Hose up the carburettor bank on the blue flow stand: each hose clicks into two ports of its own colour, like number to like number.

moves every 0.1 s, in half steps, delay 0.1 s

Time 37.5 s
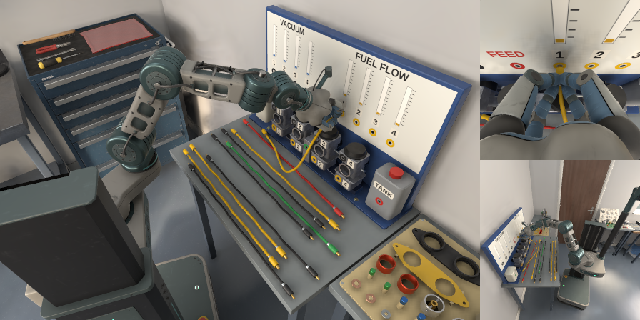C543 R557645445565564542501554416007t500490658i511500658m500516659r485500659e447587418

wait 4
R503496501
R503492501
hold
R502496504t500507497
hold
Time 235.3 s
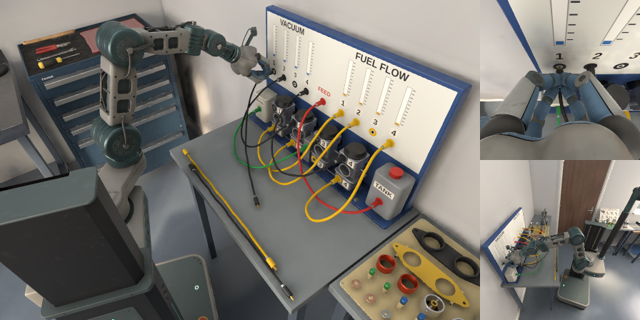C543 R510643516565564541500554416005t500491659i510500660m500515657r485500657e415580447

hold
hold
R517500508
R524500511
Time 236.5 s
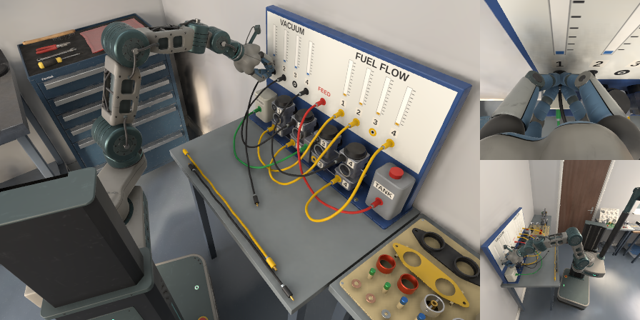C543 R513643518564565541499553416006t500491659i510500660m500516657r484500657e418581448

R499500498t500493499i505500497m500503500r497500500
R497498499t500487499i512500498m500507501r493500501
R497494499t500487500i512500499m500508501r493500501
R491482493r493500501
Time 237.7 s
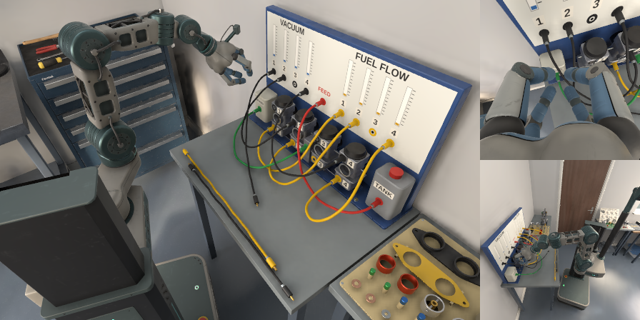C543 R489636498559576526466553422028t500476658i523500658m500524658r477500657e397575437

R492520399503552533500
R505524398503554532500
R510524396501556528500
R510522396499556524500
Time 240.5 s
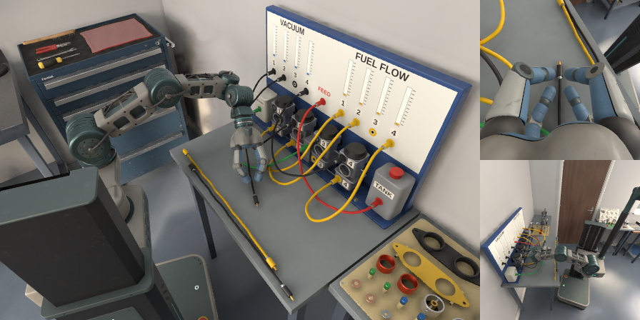C543 R494684416511570429422550538028t500476658i523500658m500524658r477500657e430621456

R504552472
R502542490
R500524500
hold
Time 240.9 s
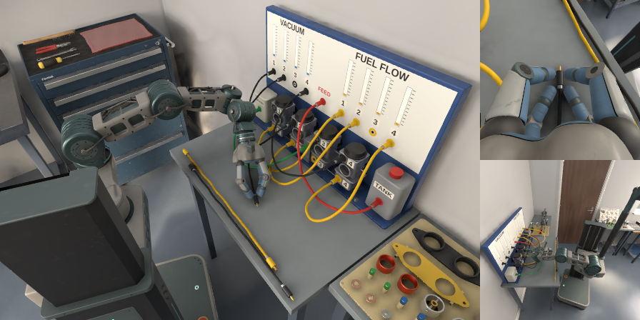C543 R495692413511569429422551537026t500476658i523500658m500521657r479500657e430628454

Rt500506500i495500500m500498501r502500501
R500506500
Rt500506500i495500500m500498502r502500502
Rt500506500i495500500m500498502r502500502
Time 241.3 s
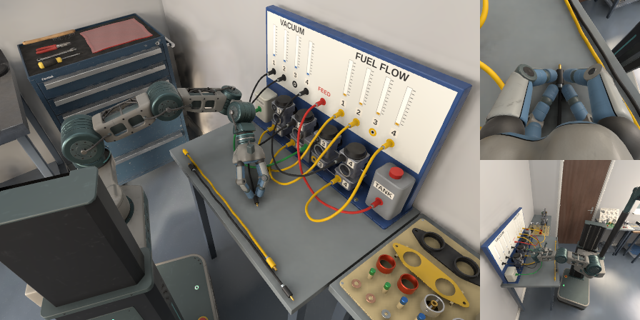C543 R495693413511569429422551537017t500481658i519500658m500517656r483500656e430629454

Rt500506500i495500500m500497501r502500501
Rt500506500i495500500m500496501r504500501
Rt500506500i494500500m500495500r505500500
Rt500506500i494500500m500500499r503500500
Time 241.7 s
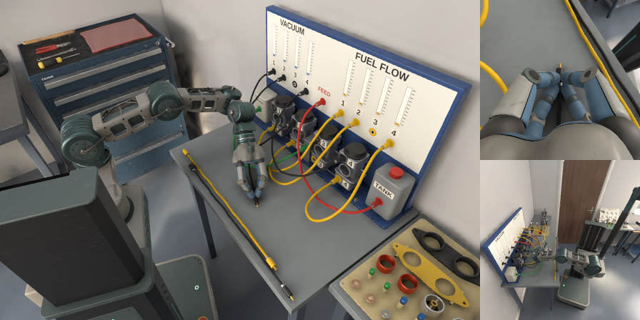C543 R495693413512570429422551537007t500489658i513500658m500515658r485500658e430629454

Rt500506499i494500499m500500499r500500499
Rt500507499i493500499
Rt500503499i492500499
Rt500503498i491500498
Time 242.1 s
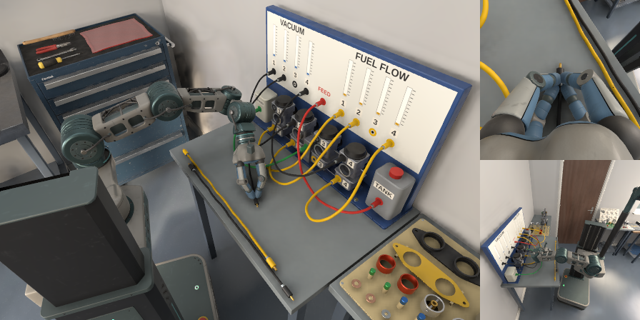C543 R495693413511569429422551537005t500491660i512500659m500515658r485500658e430629454

Ri490500498
Rt500511495i487500492m500492496r509500496
hold
hold
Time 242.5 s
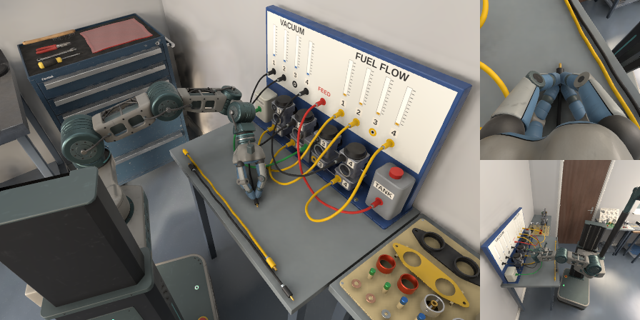C543 R495693413511569429422551537005t500491659i511500660m500515657r485500657e430629454

R500478500r508500496e500494500
R500452500
R500436500
R498432501
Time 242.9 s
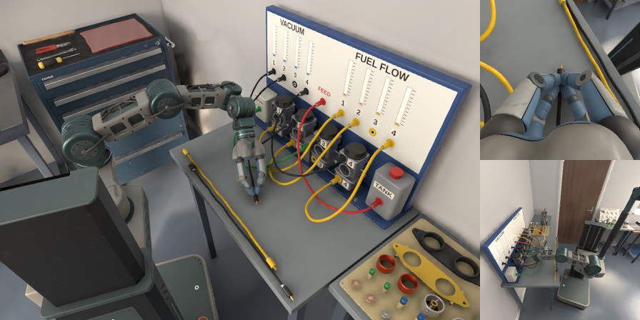C543 R495685413512570429422551537004t500492659i511500659m500515657r486500657e430625454

R499434509503496503500
R497436519507490506500
R494448533510480509500e471438497
R492460547516468513500e456442495
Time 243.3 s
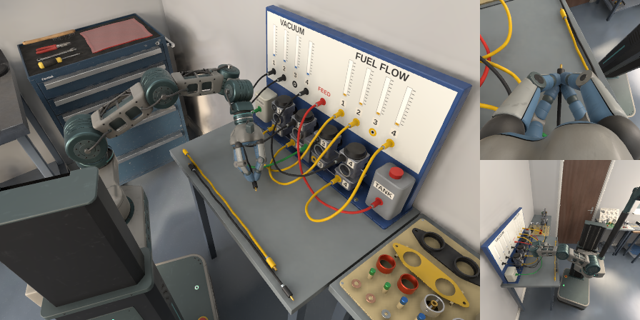C543 R495673416513572432419547535004t500492659i511500659m500515657r486500657e429618454

R491466556520460516500e447450488
R495472559521456515500e446462486
R497474560523452512500
R498476562521448508500e443484474
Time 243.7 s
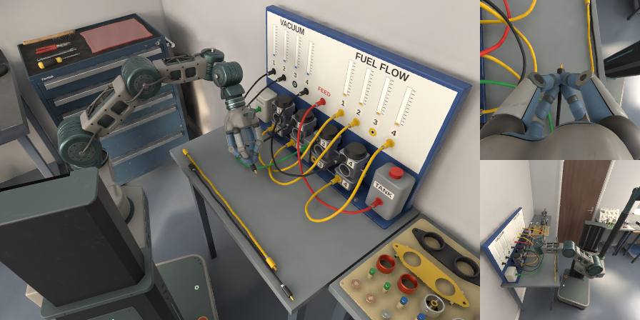C543 R493667428523583448407534514004t500492659i511500659m500515657r486500657e419607452

R498478562520444507500
R500480561517442504500
R501480558515442500500
R502478560514442496500
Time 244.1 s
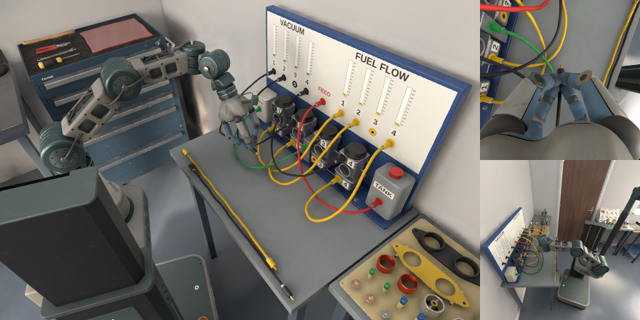C543 R493662442535589472407530479004t500492659i511500659m500515657r486500657e407604446

R502478560514442492500
R502480560512442488500e454492437
R502480560509442485500e461480445
R502482560507444482500e464468452
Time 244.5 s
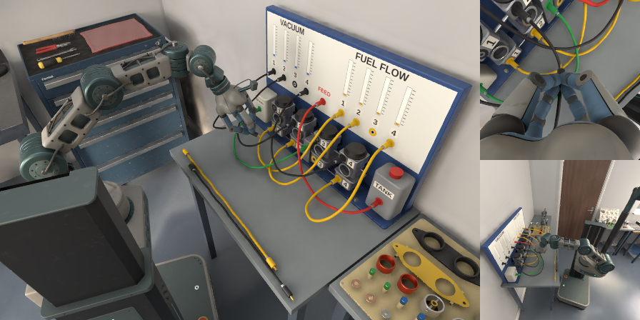C543 R493658455547588496425538445004t500492659i511500659m500515657r486500657e397603435

R502484562508444479500e472462460
R503488558507446475500e476462469
R509496553504446472500e482466479
R513508547502448469500e495476487
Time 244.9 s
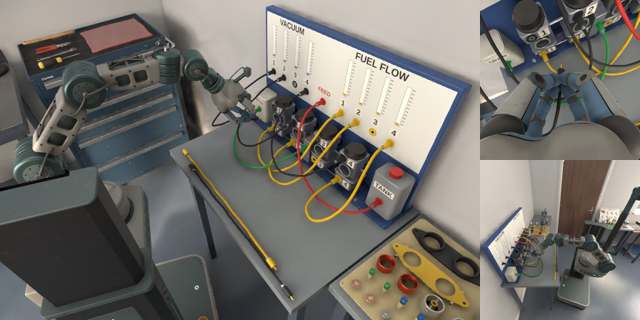C543 R494655468557580521459549423004t500492659i511500659m500515657r486500657e391596427

R521520534501454467500e507488491
R528530525502462469500e522500495
R537528521501474478500e534508507
R539520520501486487500e537512517
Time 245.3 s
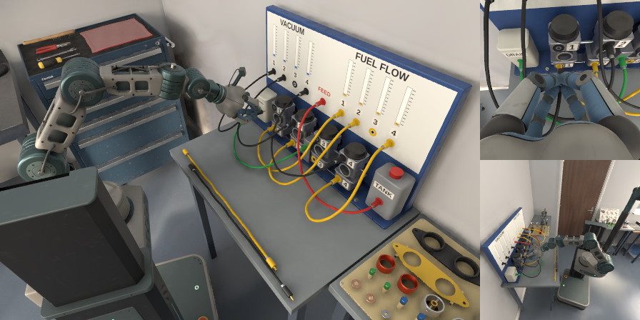C543 R498658476563566540496554416004t500492659i511500659m500515657r486500657e392593425

R526512515500494496500
hold
hold
hold
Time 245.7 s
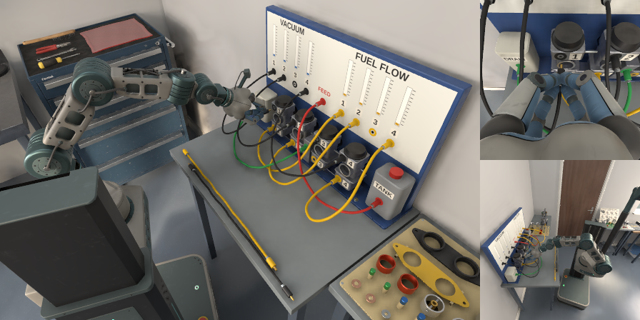C543 R503660479564564543502554416004t500492659i511500659m500515657r486500657e397595427

hold
hold
hold
hold
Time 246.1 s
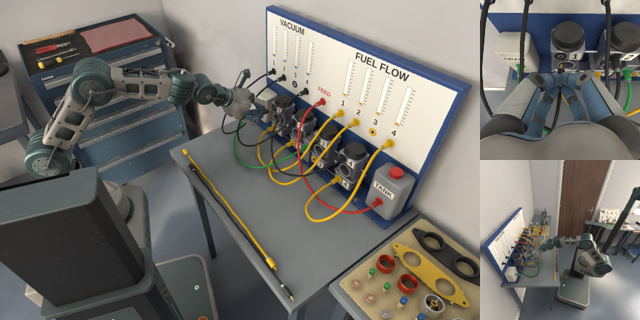C543 R502660479564564543502554416004t500492659i511500659m500515657r486500657e397595427

R509500505501496497500
R519500509501492497500
R522500510e522504510
R519500509502498499500e521498513
R515498511e516498513
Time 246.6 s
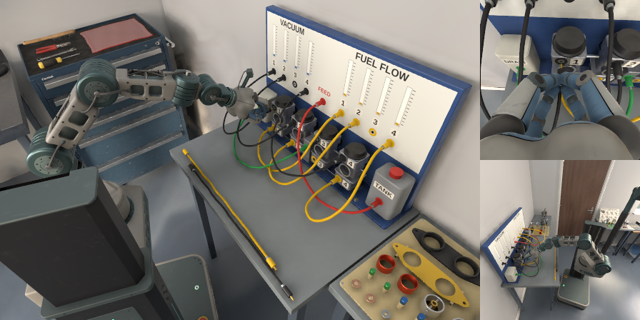C543 R505660480563563545505555416004t500492659i511500659m500515657r486500657e400596428

R515500509e515500511
R511498506
hold
hold
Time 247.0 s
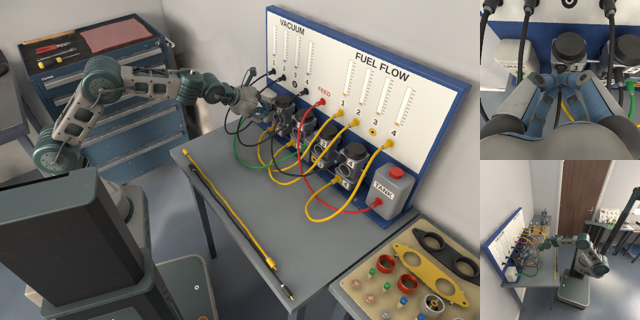C543 R508660482563563546505555417004t500492659i511500659m500515657r486500657e403595431

R512500508
R521500513
R526498515
R529496516
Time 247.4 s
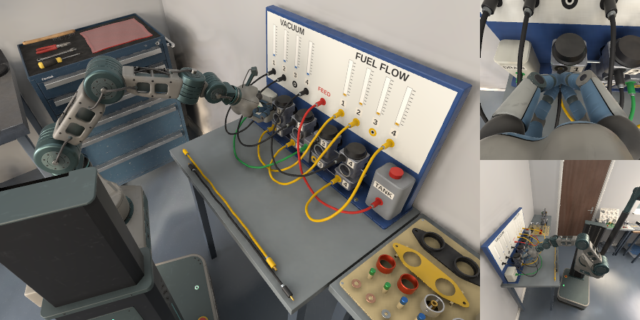C543 R509660482563563545505555417004t500492659i511500659m500515657r486500657e404596431

R523500514
hold
hold
R507498506t500509495
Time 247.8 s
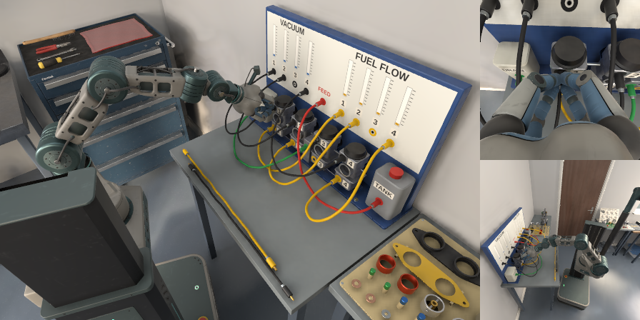C543 R510660483562564545505555416004t500492659i511500659m500515657r485500657e406597432

R497500499t500503497i493500496m500496499r504500498
R497498497t500492498i504500497m500503500r497500499
R497492497t500485499i511500498m500508501r492500500
R491482493i512500498m500509500r492500500
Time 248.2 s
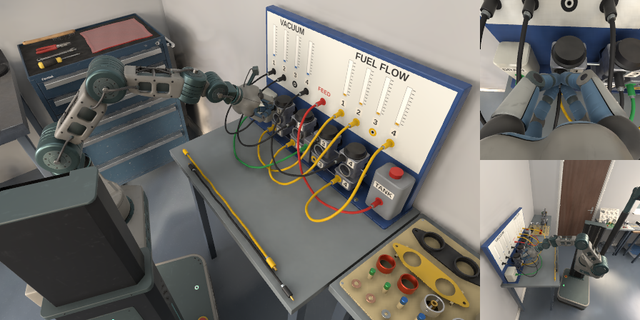C543 R509660483563563546505555417007t500490658i512500659m500516657r484500657e404596431

R479472487i509500500
R462464477499510507500m500503500e461462495
R451462466498522516500
R456476447498534527500
